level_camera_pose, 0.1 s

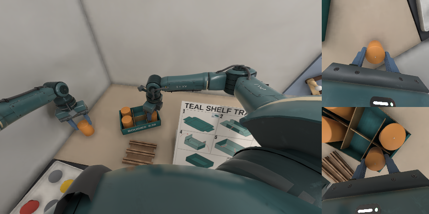R -47 494 407, -10 99 5, 46 0 89, 51. L -391 493 339, 6 99 -10, -85 0 -53, 51. Base. Head -28 47. Camera 1417, 0 73 68, 100 0 0
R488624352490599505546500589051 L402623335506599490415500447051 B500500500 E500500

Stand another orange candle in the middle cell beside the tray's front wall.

R488624352490599505546500589076 L402623335506599490415500447043
